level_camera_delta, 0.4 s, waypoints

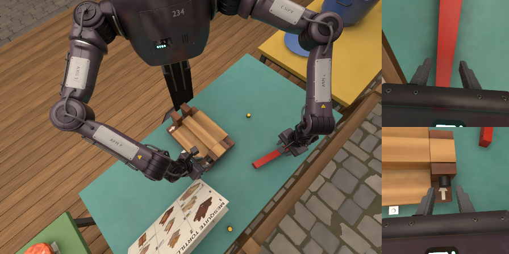R -3 774 165, 55 78 28, 66 -21 -72, 38. L 375 840 239, 0 100 0, -47 0 89, 52. Base. Camera 880, -7 91 40, 100 8 0

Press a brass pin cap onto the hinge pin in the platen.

R500500501500500500500 L459468557513489487494 B500500500
